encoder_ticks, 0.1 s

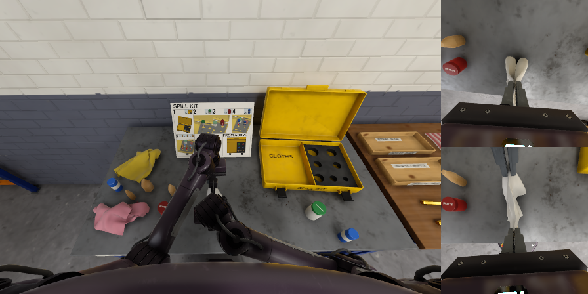R joints 10 18 -70 116 30 -99 38, 311 24 167, 21 1 -98, 7 -100 0, 2. L joints 12 -8 -25 89 10 -114 -160, 437 34 167, -21 -2 -98, 7 -100 0, 5. Torso joints 942. Base. Head 0 52. Camera 131 0 796, 62 0 -78, 0 -100 0
2165,2248,1250,3366,2386,921,2475,2,2189,1960,1769,3065,2166,747,229,5,942,0,0,2048,2048,2634

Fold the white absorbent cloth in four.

2135,2249,1293,3373,2345,931,2417,0,2191,1962,1781,3065,2186,749,255,7,942,0,0,2048,2048,2634
